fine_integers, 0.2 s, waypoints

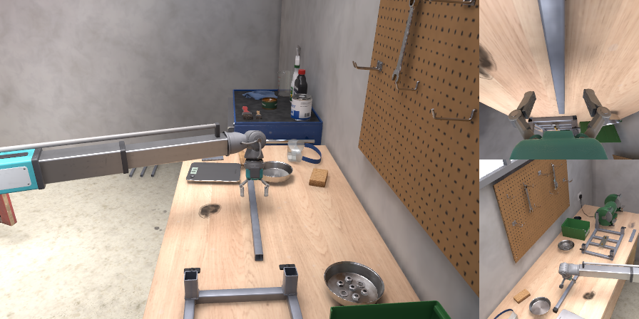R 996 236 66, 0 -34 -94, 100 0 0, 70. Camera 911 -878 728, 3 91 -42, 100 -3 0
99616,23632,6614,20355,20300,-3565,6981

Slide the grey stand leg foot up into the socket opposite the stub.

99633,23624,3873,20377,20320,-3538,6983
